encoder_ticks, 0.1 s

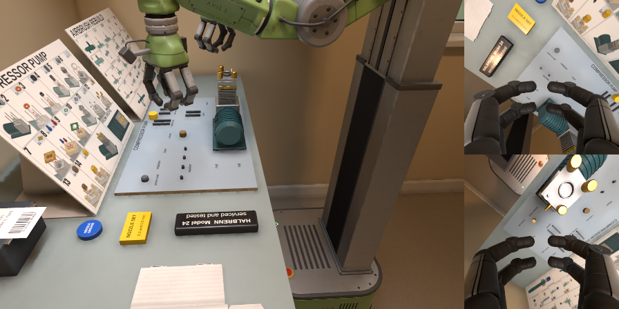R joints -16 -39 75 80 115 150 88, 393 -121 1027, 5 -5 -100, 70 72 0, 18, tips 18 -17 131, 18 17 131, -18 17 131, -18 -17 130. L joints 6 -12 60 65 120 148 -115, 490 238 1007, 0 0 -100, 65 -76 0, 15, tips 19 15 131, 18 -16 131, -18 -15 130, -18 15 130. Torso joints 839. Base. Camera 390 846 1278, -4 -83 -55, -100 5 0
1861,1601,2900,2958,3354,3750,3045,18,18,-17,131,18,17,131,-18,17,131,-18,-17,130,2112,1916,2725,2785,3414,3729,737,15,19,15,131,18,-16,131,-18,-15,130,-18,15,130,839,0,0,2048

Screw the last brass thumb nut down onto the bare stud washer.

1918,1609,2782,3002,3504,3569,2872,18,19,-17,131,18,17,131,-18,17,131,-18,-16,131,2112,1917,2725,2784,3414,3728,737,15,19,15,131,18,-16,131,-18,-15,130,-18,15,130,839,0,0,2048
